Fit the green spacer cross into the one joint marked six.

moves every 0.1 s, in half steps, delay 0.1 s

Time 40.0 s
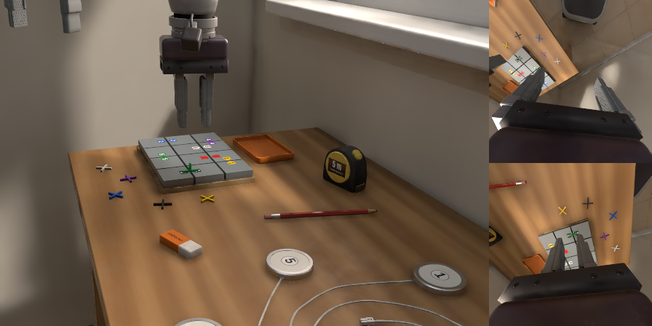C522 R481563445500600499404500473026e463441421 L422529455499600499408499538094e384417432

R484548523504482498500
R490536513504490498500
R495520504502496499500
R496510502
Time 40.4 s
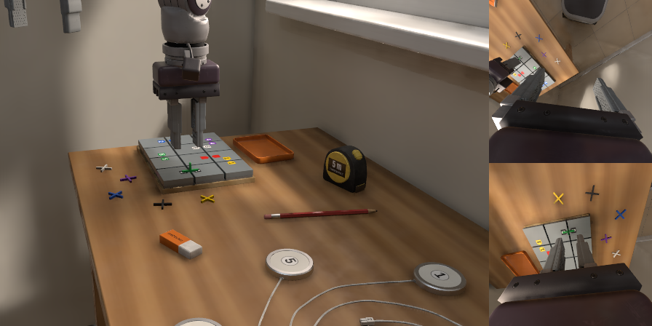C522 R478573450500600500407500462026e461451426 L422529455499600499408499538094e385417432

R497504499
R497500499
hold
hold
hold
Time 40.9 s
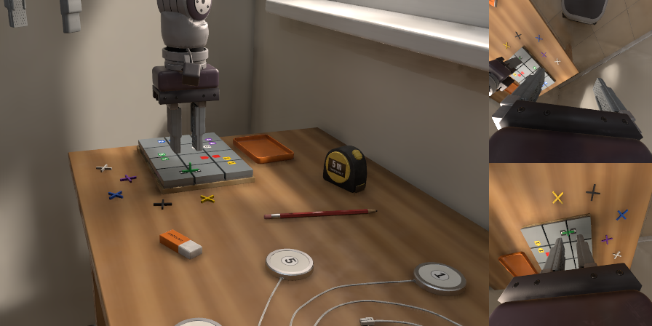C522 R478574450500600500407500462026e461453426 L422529455499600499408499538094e384417432

hold
hold
R497496497
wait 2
R497500499
R500508500
R503518503
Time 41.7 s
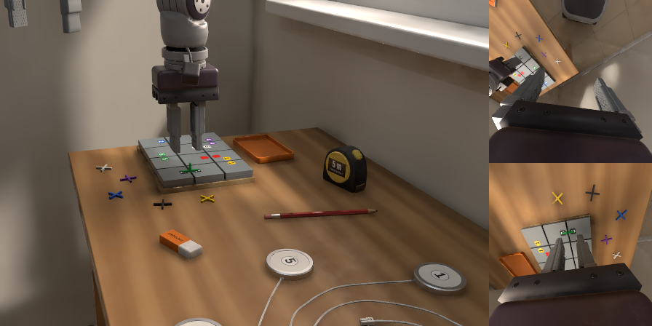C522 R478574450500600500407500462026e461453426 L422529455499600499408499538094e385417432

R503524501
R500526500
R499520498
R497512499
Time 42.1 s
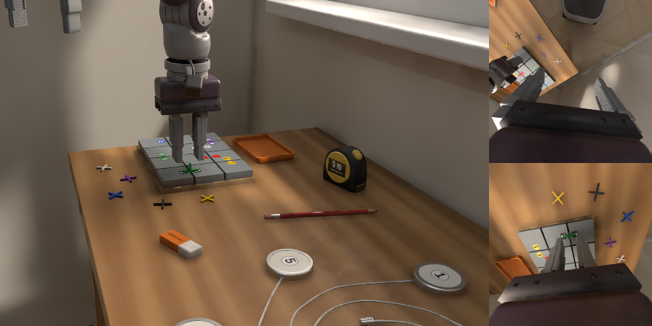C522 R479578450500600500407500462026e461458427 L422529455499600499408499538094e384417432

R497504499
hold
hold
R497498499500500500474
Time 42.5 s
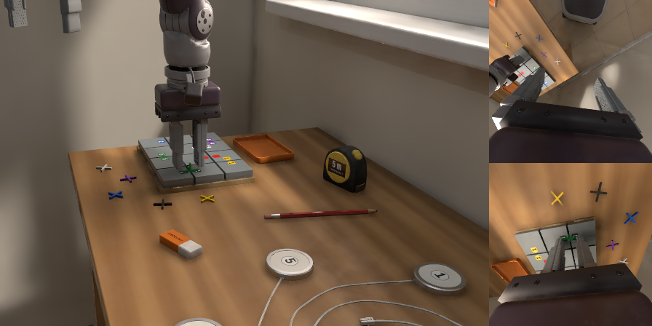C522 R479581450500600500407500462026e461460427 L422529455499600499408499538094e384417432

hold
hold
hold
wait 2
R497490499
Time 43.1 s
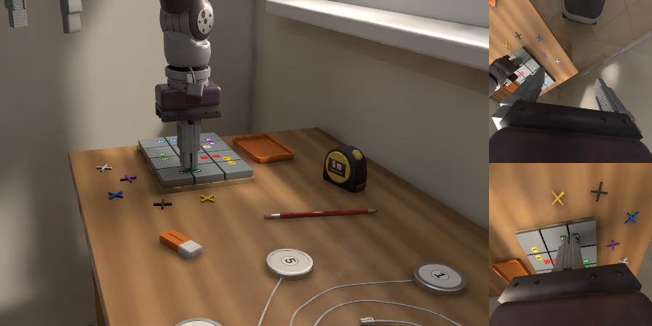C522 R479581451500600500407500462002e461460427 L422529455499600499408499538094e384417432

R497482499
R497474499
R497472499
R497468503
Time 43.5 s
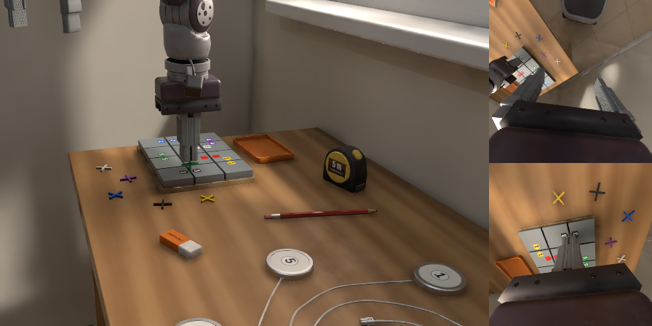C522 R479577451500600500407500462002e461457427 L422529455499600499408499538094e384417432

R498468514
R499472538
R502480563
R502488582
